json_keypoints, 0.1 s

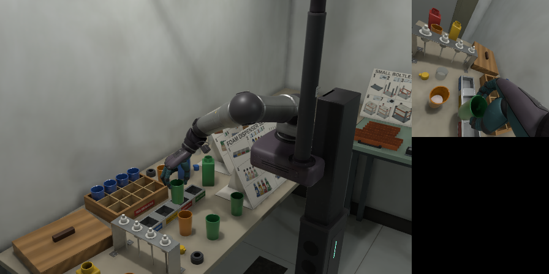R 360 320 164, 0 0 -100, 47 88 0, 46, tips 15 15 125, 24 75 125, 6 76 125, -10 43 56, -22 42 51. Base. Camera -637 1313 1026, 59 -68 -43, -76 -65 0
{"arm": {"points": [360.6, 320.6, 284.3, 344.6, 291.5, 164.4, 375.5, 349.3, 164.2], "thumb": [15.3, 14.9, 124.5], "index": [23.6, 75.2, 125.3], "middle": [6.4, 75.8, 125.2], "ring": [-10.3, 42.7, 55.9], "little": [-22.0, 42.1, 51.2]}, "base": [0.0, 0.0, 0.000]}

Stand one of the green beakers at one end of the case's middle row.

{"arm": {"points": [418.6, 358.8, 297.5, 405.0, 337.7, 177.4, 432.1, 381.0, 177.6], "thumb": [16.3, 31.8, 122.3], "index": [22.5, 67.0, 124.1], "middle": [6.3, 67.4, 123.2], "ring": [-10.7, 43.0, 55.5], "little": [-21.7, 42.1, 51.1]}, "base": [-0.1, 0.0, 0.000]}
